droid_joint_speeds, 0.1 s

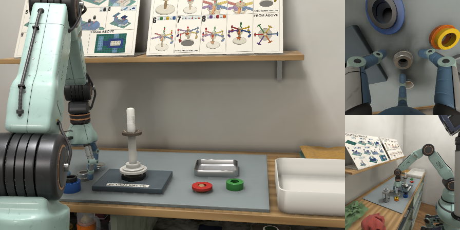R joints -20 23 102 -5 44 -28, 441 165 35, 0 0 -100, 63 77 0, 76, tips 0 -46 146, 41 23 146, -39 23 146. Torso joints 171. Base. Camera -663 -463 450, 94 29 -20, 29 -96 -3

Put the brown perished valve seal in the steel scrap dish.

[0.05, -0.36, -0.11, 0.05, 0.46, -0.24, 0.49, 0.000, 0.009, 0.000, -0.014, -0.006, 0.000, 0.014, -0.005, 0.000, 0.000, 0.000, 0.000, 0.00]
